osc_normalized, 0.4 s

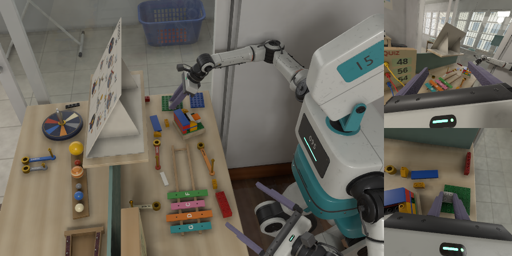R 528 -528 28, 55 -5 -83, -10 -100 0, 31. L 412 179 269, 58 -81 -7, -74 -56 38, 128. Base. Camera 650 701 1165, -12 -68 -72, -99 17 0

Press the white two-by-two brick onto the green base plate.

[0.001, 0.000, 0.004, -0.003, -0.008, 0.000, 1.00, 0.000, 0.000, 0.000, 0.000, 0.000, 0.000, -1.00, 0.000, 0.000, 0.000]
